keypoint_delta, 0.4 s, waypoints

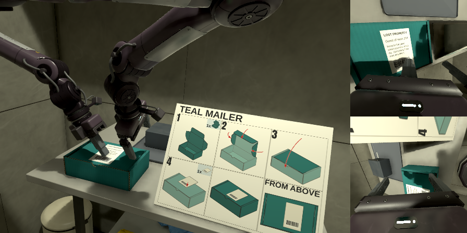R -87 300 645, 15 85 50, -25 52 -81, 110. L -202 359 663, 50 87 3, 75 -42 -51, 0. Base. Camera 454, 2 32 95, 100 -7 0

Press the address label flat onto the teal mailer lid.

R499499499501500501501501501 L467429522528483479470516519 B500500500
